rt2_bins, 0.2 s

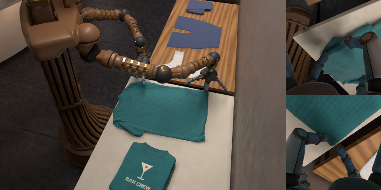R 851 -434 867, -1 0 -100, 57 82 0, 39, tips 0 -31 177, 144 0 160, 0 27 176, -144 0 159. L 463 -122 864, -5 -21 -98, 97 -25 0, 50, tips 0 35 178, 145 0 159, 0 -34 177, -143 0 161. Base. Camera -85 -1454 2131, 27 64 -72, 92 -39 0

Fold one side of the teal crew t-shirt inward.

0 133 127 117 128 128 128 208 128 128 129 129 128 127 128 129 129 127 128 127 127 125 117 128 128 128 184 128 129 129 129 128 127 128 126 129 127 128 127 128 128 128
